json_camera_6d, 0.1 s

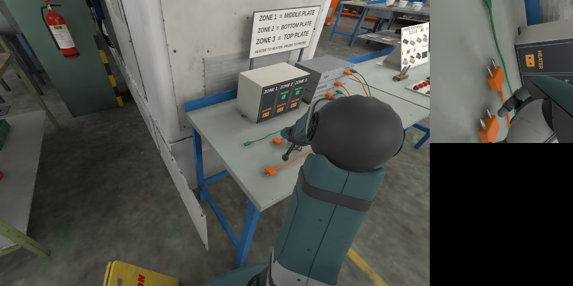R 339 6 818, 58 45 68, -35 -62 71, 28, tips 15 17 124, 15 77 125, 6 44 74. Base. Head -15 42. Camera 575, 0 -74 -67
{"arm": {"position": [0.339, 0.006, 0.818], "rotation": [-0.737, 0.645, 0.200, -0.347, -0.616, 0.707], "gripper": 0.028, "thumb": [0.015, 0.017, 0.124], "index": [0.015, 0.077, 0.125], "middle": [0.006, 0.044, 0.074]}, "base": [0.000, 0.000, 0.000], "head": [-0.263, 0.733]}

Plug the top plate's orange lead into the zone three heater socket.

{"arm": {"position": [0.345, 0.012, 0.826], "rotation": [-0.740, 0.641, 0.205, -0.339, -0.618, 0.709], "gripper": 0.028, "thumb": [0.015, 0.017, 0.125], "index": [0.015, 0.076, 0.125], "middle": [0.006, 0.044, 0.074]}, "base": [0.000, 0.000, 0.000], "head": [-0.262, 0.730]}
